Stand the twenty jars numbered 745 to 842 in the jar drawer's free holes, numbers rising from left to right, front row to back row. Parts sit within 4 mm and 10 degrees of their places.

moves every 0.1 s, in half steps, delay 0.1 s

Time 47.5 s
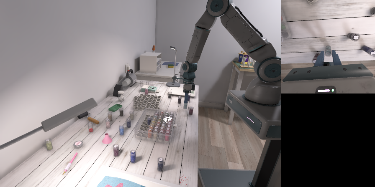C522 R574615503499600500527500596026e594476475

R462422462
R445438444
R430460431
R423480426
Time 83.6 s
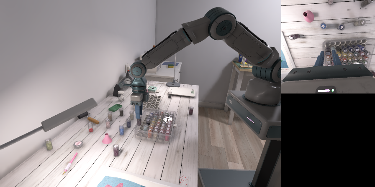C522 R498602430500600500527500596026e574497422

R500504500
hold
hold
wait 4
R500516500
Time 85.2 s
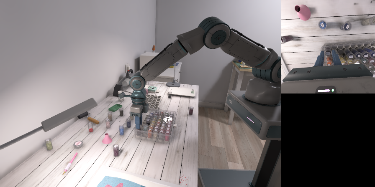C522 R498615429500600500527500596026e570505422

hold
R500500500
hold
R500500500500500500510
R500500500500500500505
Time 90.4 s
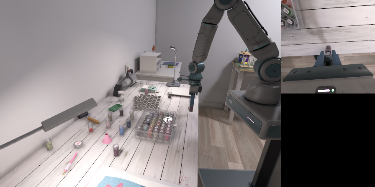C522 R578610487499600500527500596026e599468465

R428448454
R414472448
R407486444
R407496442
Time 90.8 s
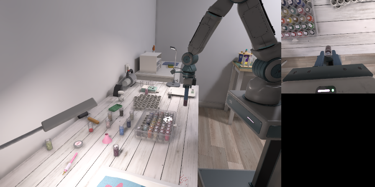C522 R567599479500600500527500596026e602465451

R407500442
R409502443
R409500443e463532458
R407500442e463536458
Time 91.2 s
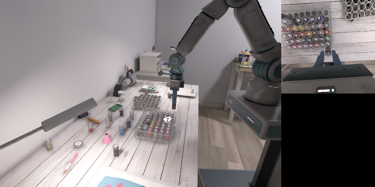C522 R545598465500600500527500596026e594470442

R407500442e462538462
R407500442e462542467
R409500443e461544470
R408502441e460548470
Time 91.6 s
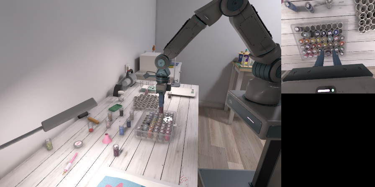C522 R526598453500600500527500596026e586478433

R409506443e459554473
R418510448e460556477
R431514457e466554483
R451516470
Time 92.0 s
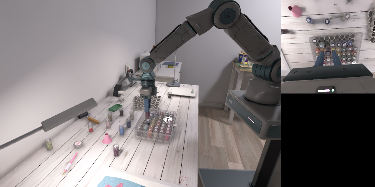C522 R507599441500600500527500596026e578489427

R472518482
R489512494
R497508499
hold
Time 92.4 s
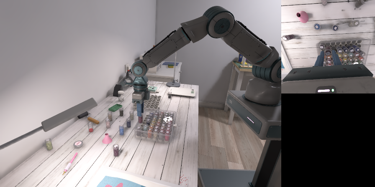C522 R500602436500600500527500596026e574496426

hold
hold
hold
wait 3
R500516500498500501500
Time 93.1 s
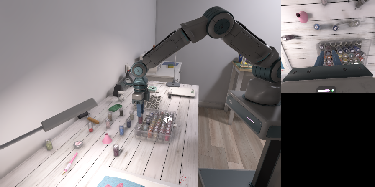C522 R500603436500600500527500596026e573496426

R499534498496500500500
R500548500
R500550500498500501500
R500542500
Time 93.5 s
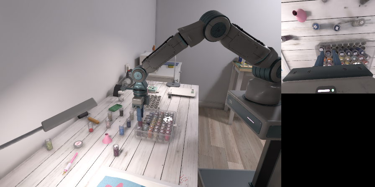C522 R500610436500600498527502596026e571499427

R500532500
R500520500
R500512500
hold
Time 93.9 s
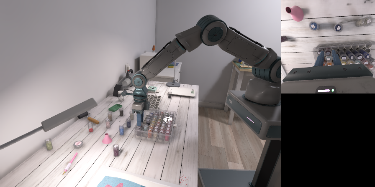C522 R500616436499600498527503596026e569503427

hold
hold
R500500500500500500510
R500500500500500500505
hold
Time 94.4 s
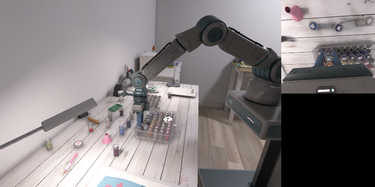C522 R500617436499600498527503596028e569504427

hold
R501488502
R501466502
R508442507500502500500
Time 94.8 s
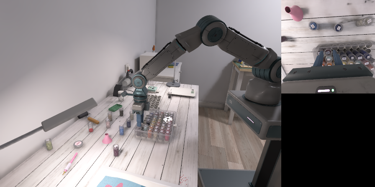C522 R500616436499600498527503596031e569503427

R518422516500504500500
R537420531502508499509
R556436549502514499500
R571462562500518500500
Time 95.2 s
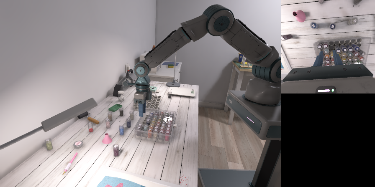C522 R504601440499600498530502595040e575492429

R578484572499520498500e535450519
R580496573501522497500e531460519
R580500571502522499500
R580500571502522499500
